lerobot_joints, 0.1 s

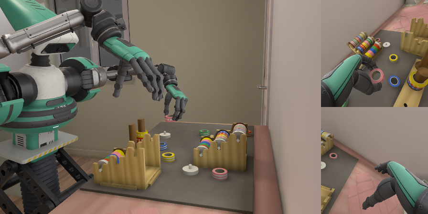R joints 120 50 -82 99 -100 88 -132, 553 -183 1159, 0 0 -100, 100 0 0, 96, tips 15 -12 123, 21 106 124, 4 106 125, -13 107 122, -28 104 102. L joints 100 90 -88 117 107 -56 4, 449 277 987, -13 -27 -95, -90 43 0, 37, tips 15 -19 124, 24 -72 125, 7 -72 125, -10 -40 59, -21 -40 53. Torso joints 227. Base. Camera 878 -763 1260, -41 89 -20, 91 41 -4
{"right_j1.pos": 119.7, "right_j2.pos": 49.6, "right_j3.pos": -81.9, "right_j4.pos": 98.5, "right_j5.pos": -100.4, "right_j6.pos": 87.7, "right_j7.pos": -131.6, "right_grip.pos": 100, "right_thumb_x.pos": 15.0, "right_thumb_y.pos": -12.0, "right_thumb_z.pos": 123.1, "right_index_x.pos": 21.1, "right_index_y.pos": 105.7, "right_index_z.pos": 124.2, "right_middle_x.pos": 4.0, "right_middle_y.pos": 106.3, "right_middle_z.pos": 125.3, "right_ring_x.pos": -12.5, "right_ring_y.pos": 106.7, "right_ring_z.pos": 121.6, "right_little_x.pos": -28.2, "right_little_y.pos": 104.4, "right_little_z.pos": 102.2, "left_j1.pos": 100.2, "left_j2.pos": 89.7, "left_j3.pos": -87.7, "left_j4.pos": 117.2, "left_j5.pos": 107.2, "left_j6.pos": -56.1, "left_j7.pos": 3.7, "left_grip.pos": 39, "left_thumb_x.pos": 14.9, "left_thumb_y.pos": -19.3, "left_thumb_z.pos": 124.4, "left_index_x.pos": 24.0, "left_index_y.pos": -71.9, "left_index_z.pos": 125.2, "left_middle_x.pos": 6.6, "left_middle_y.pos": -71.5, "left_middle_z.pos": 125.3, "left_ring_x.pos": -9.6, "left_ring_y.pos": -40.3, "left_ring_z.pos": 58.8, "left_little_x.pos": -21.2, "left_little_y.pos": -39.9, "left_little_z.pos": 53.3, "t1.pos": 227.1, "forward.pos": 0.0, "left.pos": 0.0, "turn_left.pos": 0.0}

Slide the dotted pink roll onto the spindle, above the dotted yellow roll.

{"right_j1.pos": 119.7, "right_j2.pos": 49.6, "right_j3.pos": -81.9, "right_j4.pos": 98.6, "right_j5.pos": -100.4, "right_j6.pos": 87.7, "right_j7.pos": -131.6, "right_grip.pos": 100, "right_thumb_x.pos": 14.9, "right_thumb_y.pos": -12.0, "right_thumb_z.pos": 123.1, "right_index_x.pos": 21.1, "right_index_y.pos": 105.6, "right_index_z.pos": 124.3, "right_middle_x.pos": 3.9, "right_middle_y.pos": 106.3, "right_middle_z.pos": 125.3, "right_ring_x.pos": -12.6, "right_ring_y.pos": 106.7, "right_ring_z.pos": 121.6, "right_little_x.pos": -28.2, "right_little_y.pos": 104.3, "right_little_z.pos": 102.2, "left_j1.pos": 101.3, "left_j2.pos": 91.7, "left_j3.pos": -85.2, "left_j4.pos": 125.2, "left_j5.pos": 108.1, "left_j6.pos": -58.2, "left_j7.pos": 6.4, "left_grip.pos": 23, "left_thumb_x.pos": 16.0, "left_thumb_y.pos": -38.0, "left_thumb_z.pos": 120.6, "left_index_x.pos": 22.7, "left_index_y.pos": -61.5, "left_index_z.pos": 123.1, "left_middle_x.pos": 6.3, "left_middle_y.pos": -63.1, "left_middle_z.pos": 123.0, "left_ring_x.pos": -9.6, "left_ring_y.pos": -41.2, "left_ring_z.pos": 57.4, "left_little_x.pos": -20.8, "left_little_y.pos": -40.1, "left_little_z.pos": 52.4, "t1.pos": 227.1, "forward.pos": 0.0, "left.pos": 0.1, "turn_left.pos": 0.0}
